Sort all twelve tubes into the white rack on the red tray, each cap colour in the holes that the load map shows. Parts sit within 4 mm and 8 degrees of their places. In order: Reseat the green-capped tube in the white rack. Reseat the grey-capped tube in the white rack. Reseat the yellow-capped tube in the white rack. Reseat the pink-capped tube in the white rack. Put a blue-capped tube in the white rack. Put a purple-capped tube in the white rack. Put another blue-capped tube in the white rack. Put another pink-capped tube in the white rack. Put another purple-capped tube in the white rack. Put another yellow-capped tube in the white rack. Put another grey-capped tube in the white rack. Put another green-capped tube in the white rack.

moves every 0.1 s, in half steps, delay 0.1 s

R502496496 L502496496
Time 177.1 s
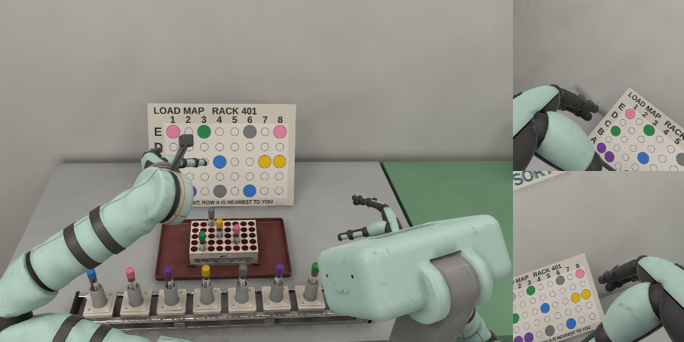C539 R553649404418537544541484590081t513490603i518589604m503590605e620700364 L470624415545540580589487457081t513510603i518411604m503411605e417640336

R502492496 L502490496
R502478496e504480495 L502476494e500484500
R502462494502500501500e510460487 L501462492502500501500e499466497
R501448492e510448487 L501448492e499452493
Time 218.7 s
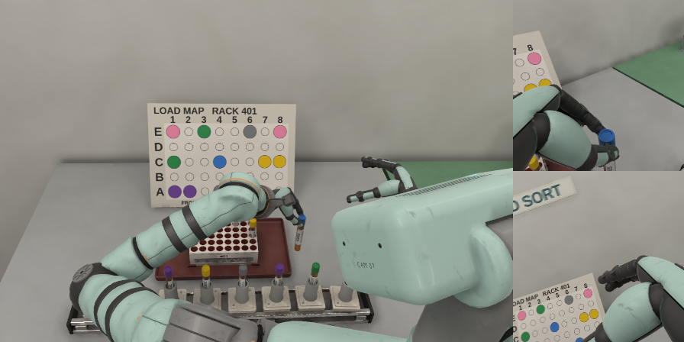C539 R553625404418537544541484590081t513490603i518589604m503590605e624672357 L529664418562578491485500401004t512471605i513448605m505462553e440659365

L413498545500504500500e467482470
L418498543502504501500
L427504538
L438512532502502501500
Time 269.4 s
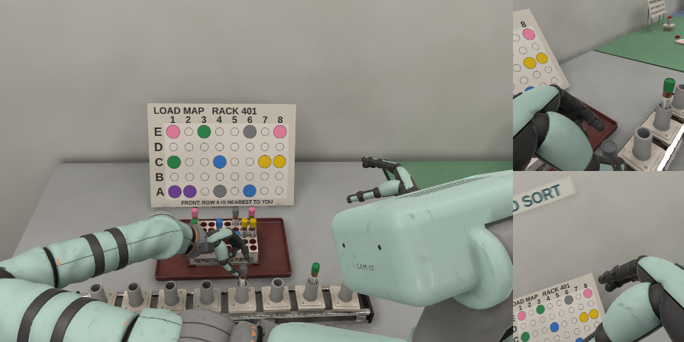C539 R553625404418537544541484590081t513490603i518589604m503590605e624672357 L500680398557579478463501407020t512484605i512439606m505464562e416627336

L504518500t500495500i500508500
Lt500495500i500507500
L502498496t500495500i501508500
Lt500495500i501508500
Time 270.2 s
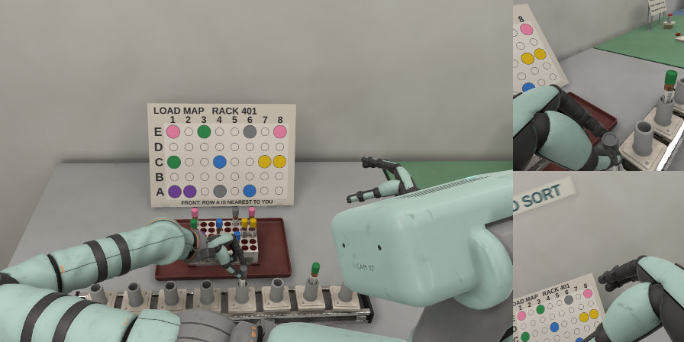C539 R553625404418537544541484590081t513490603i518589604m503590605e624672357 L501684399557579477463501407006t513476605i513451607m505464562e416631337

Lt501489497i502510497
Lm500500497
L502492496i501510497m500500497
L503474497
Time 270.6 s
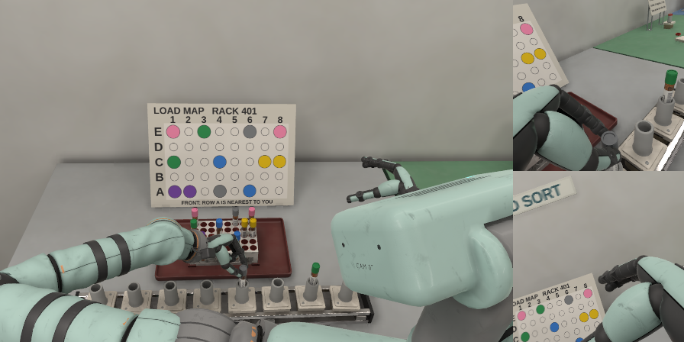C539 R553625404418537544541484590081t513490603i518589604m503590605e624672357 L501684399557579477463500407005t513475604i514451606m506464558e416632337

L503454499m500500497
L501438498
L500430500
L497440512500502500500t501490498m500499498
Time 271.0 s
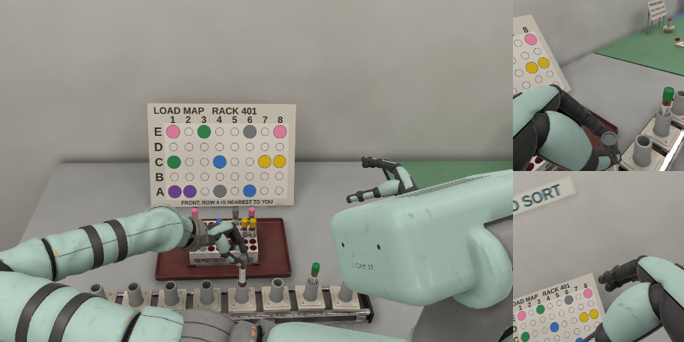C539 R553625404418537544541484590081t513490603i518589604m503590605e624672357 L501673399557579478463500407005t513475605i514452606m506464555e416624337

L490454528498504499500
L478468556500508500500
L468480578500510500500
L467490586500512500500
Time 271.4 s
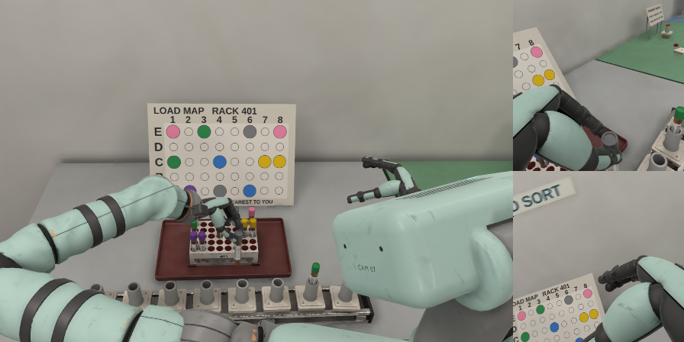C539 R553625404418537544541484590081t513490603i518589604m503590605e624672357 L497665408556579475459500409006t513475605i514452606m506463553e417623339

L467498586500514500500
L472508575502514501500
L477518562502510501500
L481530549502508501500
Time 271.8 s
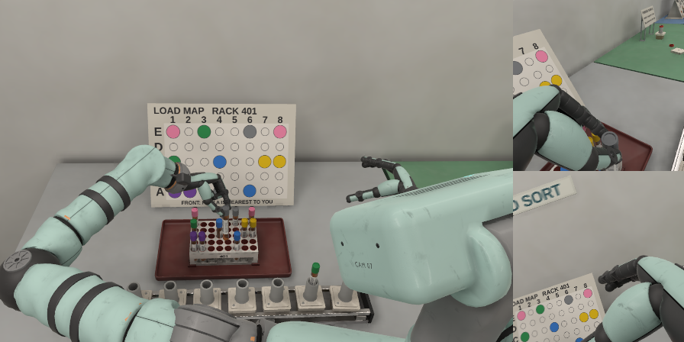C539 R553625404418537544541484590081t513490603i518589604m503590605e624672357 L490666426554578468449500414006t513475605i514452606m506463553e423637352

L484542537501508503500
L489556526501506503500
L495562517502504501500
L497554507
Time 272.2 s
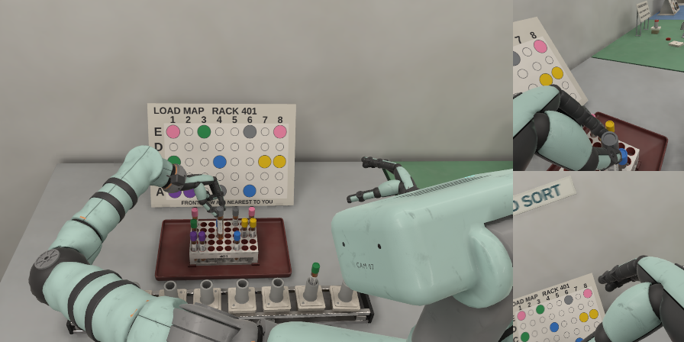C539 R553625404418537544541484590081t513490603i518589604m503590605e624672357 L486676434552578465444500417006t513475605i514452606m506463553e429645360

L499538502501500503500
L501518498
hold
hold
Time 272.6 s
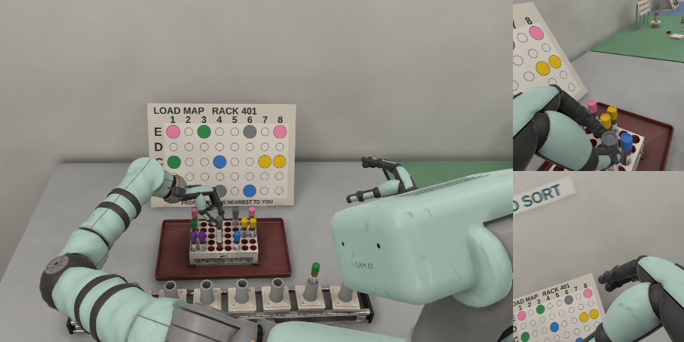C539 R553625404418537544541484590081t513490603i518589604m503590605e624672357 L486684435551579465444500417006t513475605i514452606m506463553e431650361

hold
L503500499499500502500
L504504502497500503500
L504510502497500503500
L503514499
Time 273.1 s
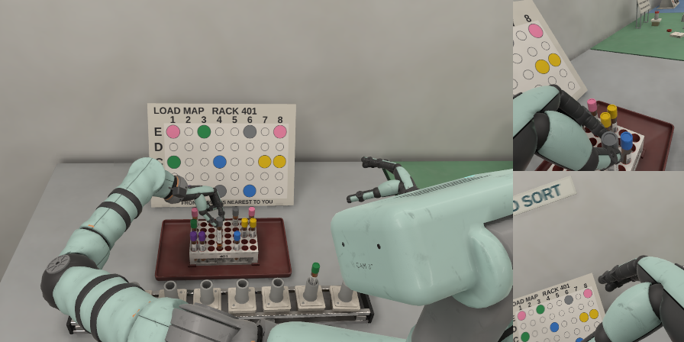C539 R553625404418537544541484590081t513490603i518589604m503590605e624672357 L486685435550579464444498417006t513475605i514452606m506463553e432650362

L502508496
hold
hold
hold
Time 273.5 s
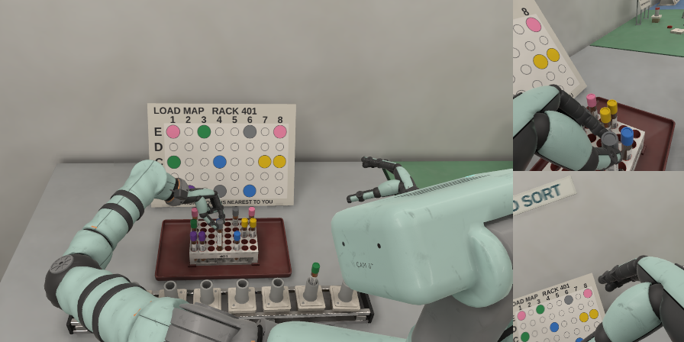C539 R553625404418537544541484590081t513490603i518589604m503590605e624672357 L486687436550579464444497417006t513475605i514452606m506463553e433651362

L501510498
L501524498
L503528497
L502528496
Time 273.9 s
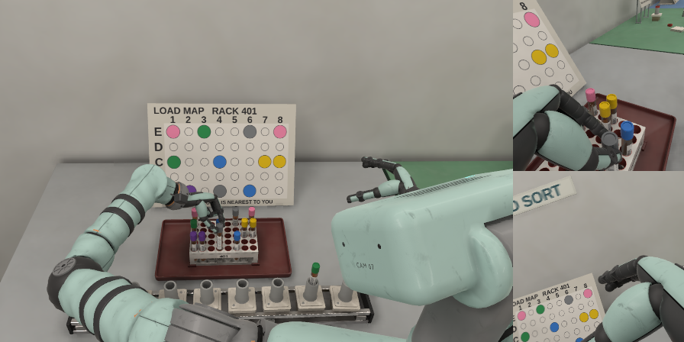C539 R553625404418537544541484590081t513490603i518589604m503590605e624672357 L486691436550579464444497417006t513475605i514452606m506463553e433653362

L501524498
L501516498
L502506496
hold
